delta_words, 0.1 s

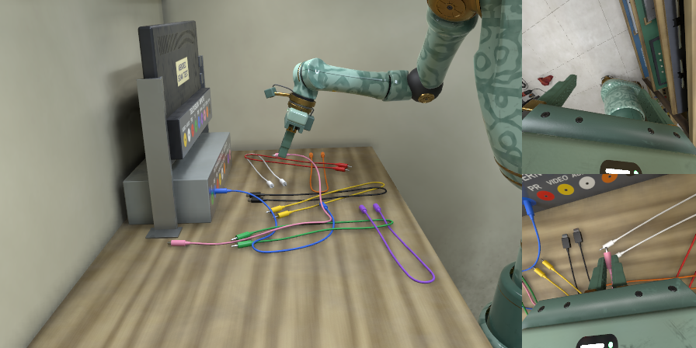R 41 356 1287, -37 93 1, 4 1 100, 11. L 490 344 454, 0 100 0, -75 0 66, 110. Base. Camera 1230, -1 31 95, 100 5 0

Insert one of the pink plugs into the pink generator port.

R up 1 near 1 tipaway 0 close 10 L down 1 near 1 tipaway 0 B500500500
